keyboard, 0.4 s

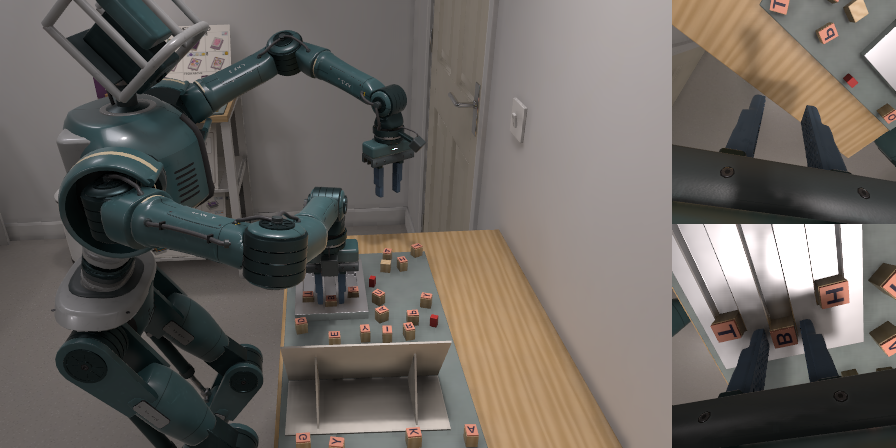R -29 706 994, 0 100 0, 100 0 2, 31. L 104 598 1262, 1 100 0, -87 1 -50, 36. Base. Camera 751, -1 48 88, 100 3 0

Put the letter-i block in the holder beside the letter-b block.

R> d11 r61 s34 e24 z4 L> d39 f49 s35
